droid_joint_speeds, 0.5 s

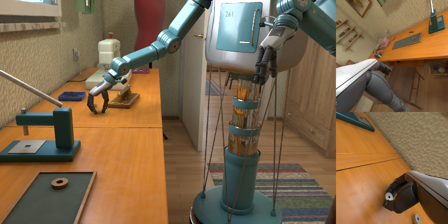R joints 25 24 -13 53 11 -39 28, 529 -422 17, 0 0 -100, 92 -39 0, 18, tips 16 29 124, 24 62 126, 7 62 125. L joints 7 39 -4 132 24 -94 36, 406 319 269, 0 0 -100, -98 -19 0, 96, tips 15 12 123, 21 -106 124, 4 -106 125. Torso joints 422. Base. Camera 1171 758 413, -64 -71 -29, -75 66 2

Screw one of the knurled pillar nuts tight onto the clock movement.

[-0.14, 0.22, 0.02, 0.65, 0.17, -0.45, 0.00, 0.96, 0.000, 0.000, 0.000, 0.000, 0.000, 0.000, 0.000, 0.000, 0.000, 0.00, 0.00, 0.00, 0.00, 0.00, 0.00, 0.00, 0.00, 0.000, 0.000, 0.000, 0.000, 0.000, 0.000, 0.000, 0.000, 0.000, -0.001, 0.000, 0.000, 0.000]
